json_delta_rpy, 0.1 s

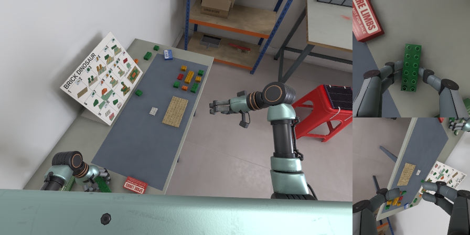R 492 -147 263, 22 60 -77, -23 80 55, 40, tips 0 -29 129, 12 28 131, -12 28 131. L 238 347 20, -17 -17 -97, -73 69 0, 28, tips 0 22 146, 12 -23 147, -12 -24 146. Base. Head 2 60. Camera 119 3 852, 50 2 -87, 3 -100 0

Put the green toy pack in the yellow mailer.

{"left": {"grip": 0.25, "thumb": {"thumb_x": 0.0, "thumb_y": 1.4, "thumb_z": 0.2}, "index": {"index_x": 0.0, "index_y": -1.9, "index_z": 0.2}, "middle": {"middle_x": 0.0, "middle_y": -1.6, "middle_z": 0.0}}}
